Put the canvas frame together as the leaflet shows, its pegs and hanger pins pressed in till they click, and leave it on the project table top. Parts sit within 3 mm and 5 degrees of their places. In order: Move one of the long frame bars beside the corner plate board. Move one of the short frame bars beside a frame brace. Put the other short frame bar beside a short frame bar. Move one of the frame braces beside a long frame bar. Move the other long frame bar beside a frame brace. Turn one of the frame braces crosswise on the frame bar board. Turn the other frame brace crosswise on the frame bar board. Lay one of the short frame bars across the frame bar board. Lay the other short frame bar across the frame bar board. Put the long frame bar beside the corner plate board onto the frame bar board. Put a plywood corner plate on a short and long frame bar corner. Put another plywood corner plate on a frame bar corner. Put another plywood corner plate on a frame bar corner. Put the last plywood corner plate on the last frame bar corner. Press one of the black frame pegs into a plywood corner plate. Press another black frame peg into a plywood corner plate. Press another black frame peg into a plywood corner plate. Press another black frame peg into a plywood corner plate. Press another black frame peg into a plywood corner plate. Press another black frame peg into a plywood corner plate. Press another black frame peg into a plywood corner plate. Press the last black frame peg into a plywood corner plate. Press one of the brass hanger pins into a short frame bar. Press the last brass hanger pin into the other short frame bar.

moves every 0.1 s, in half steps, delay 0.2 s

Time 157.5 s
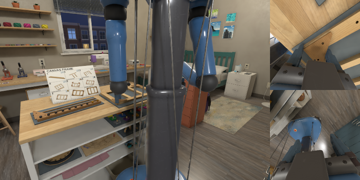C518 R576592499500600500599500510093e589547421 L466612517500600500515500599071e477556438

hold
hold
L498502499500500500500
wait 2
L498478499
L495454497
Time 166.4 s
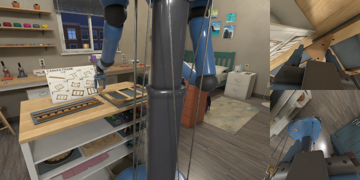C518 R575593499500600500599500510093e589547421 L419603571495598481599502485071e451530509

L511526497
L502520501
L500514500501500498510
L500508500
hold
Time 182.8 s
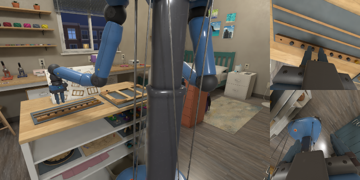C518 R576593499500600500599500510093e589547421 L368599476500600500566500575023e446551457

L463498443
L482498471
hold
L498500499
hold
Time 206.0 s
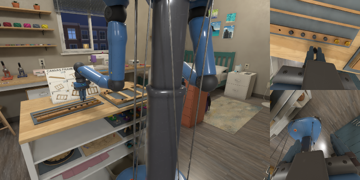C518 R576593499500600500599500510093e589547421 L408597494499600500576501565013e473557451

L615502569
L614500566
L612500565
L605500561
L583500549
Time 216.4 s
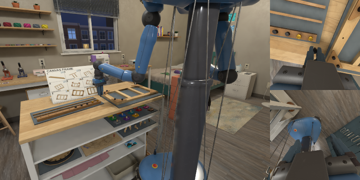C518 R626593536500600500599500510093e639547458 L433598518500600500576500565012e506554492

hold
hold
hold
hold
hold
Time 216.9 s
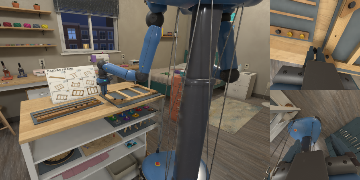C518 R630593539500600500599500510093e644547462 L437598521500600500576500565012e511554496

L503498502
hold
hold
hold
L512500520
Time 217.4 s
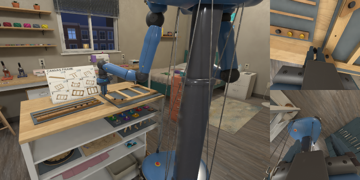C518 R631593540500600500599500510093e644547462 L437598521500600500576500565012e511554496

L527498545
L543498575
L555498595
L562500606
L563500609
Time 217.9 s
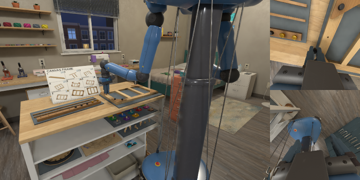C518 R631593539500600500599500510093e644547462 L443598531500600500576500565012e514555497

L563500609
L563500609
L564500611
L564500611
L564498611
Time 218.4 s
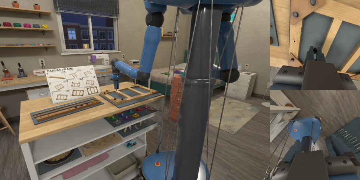C518 R631593539500600500599500510093e644547462 L460598560500600499576501565012e516554504

L562498610
L562500610
L564500611
L564498611
L562498610
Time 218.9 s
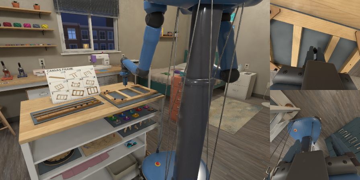C518 R631593539500600500599500510093e644547462 L478598590500600499576501565012e515550520

L559498607
L556498600
L544496577
L527496550
L511498525
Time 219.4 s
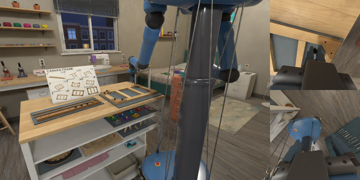C518 R631593539500600500599500510093e644547462 L495598619500600499576501565012e516538542

hold
hold
L500500500
hold
L500502500
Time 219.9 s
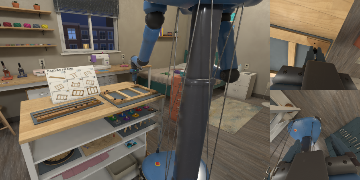C518 R631593539500600500599500510093e644547462 L499598626500600500576500565012e517534548

L498520499
L497536498
L496534500
L497526501
L500520500
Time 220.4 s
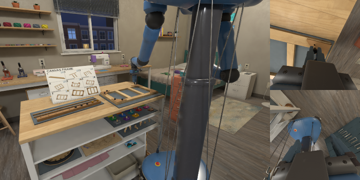C518 R631593539500600500599500510093e644547462 L499601626500600500576500565012e517533549

L501516498
L500516500
L500516500
L500514500
L500510500
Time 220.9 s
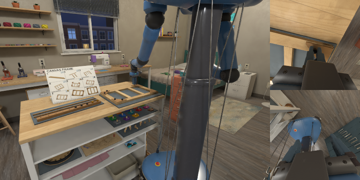C518 R631593539500600500599500510093e644547462 L499607626500600500576500565012e516532550

hold
hold
L501516498
L502524497
L501530494
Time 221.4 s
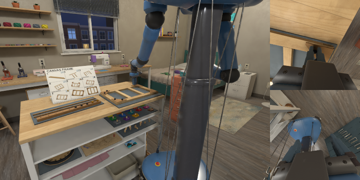C518 R631593539500600500599500510093e644547462 L499608626500600500576500565012e516532550

L502536492
L502536492
L501526494
L499514497
L500502500498500499511
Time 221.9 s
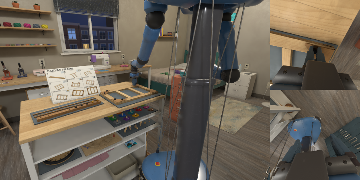C518 R631593539500600500599500510093e644547462 L499610626500600501576500565013e516532550

L500498500
hold
hold
hold
L500498500
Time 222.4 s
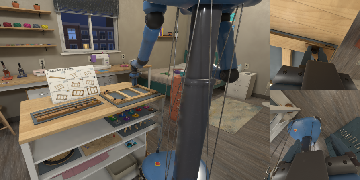C518 R631593540500600500599500510093e644548462 L499610626500600500576500565023e516533550

hold
hold
hold
hold
L502498501
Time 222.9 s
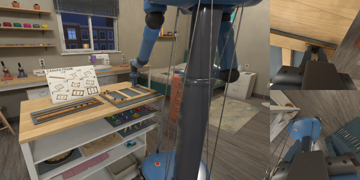C518 R631593539500600500599500510093e644547462 L499610626500600500576500565023e516532550

hold
hold
hold
L500476500
L495452493
L474456465
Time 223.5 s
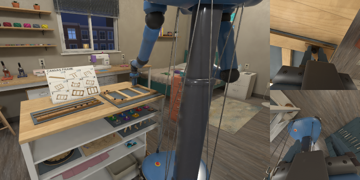C518 R631593539500600500599500510093e644547462 L499609626500600500576500565023e516532550

L451474431498498499500
L432488409498496499500
L421496399500496500500
L419500395500496500500
L420500393
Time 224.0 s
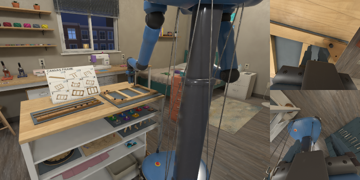C518 R631593539500600500599500510093e644547462 L487601611500600501575500566023e514541538

L420498393497496501500
L420498393497494501500
L419500395
L419500395500496500500
L421498396
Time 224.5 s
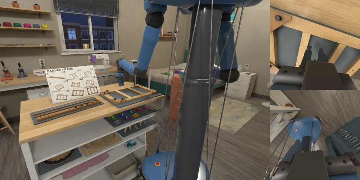C518 R631593539500600500599500510093e644547462 L464600582500600500572499569023e511550519

L421498396499496502500
L419498395497496501500
L419498395497496501500
L419500395499496502500
L419498395499496502500
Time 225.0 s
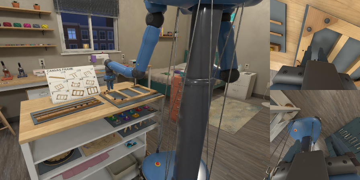C518 R631593539500600500599500510093e644547462 L442599554501600501570499572023e507552508

L418498397
L419498395498496499500
L419498395
L418498397499496502500
L418496397499496502500
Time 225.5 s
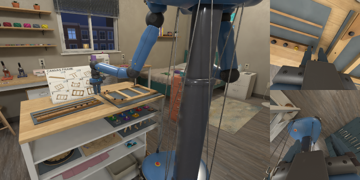C518 R631593539500600500599500510093e644547462 L420599525501600501567499574023e496549502

L421496396499496502500
L421498399499496502500
L426498406499496502500
L444496428
L463498452
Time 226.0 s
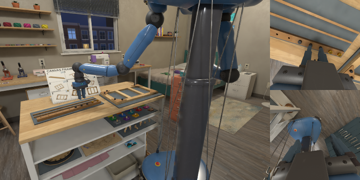C518 R631593539500600500599500510093e644547462 L397599497500600501564499576023e479541493

L483498477
L494498494
hold
hold
L500518500500498500500
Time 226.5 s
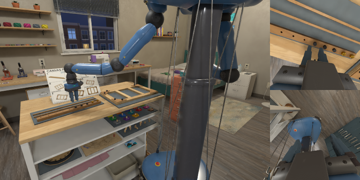C518 R631593539500600500599500510093e644547462 L390598488500600500564500577023e470534489

L500536500
L500542500
L500540500498500499500
L500536500
L502528501
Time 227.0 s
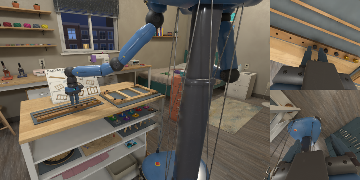C518 R631593539500600500599500510093e644547462 L390605488500600500563500577023e469533489

L500514500
hold
hold
L502500501500500500477
hold
hold
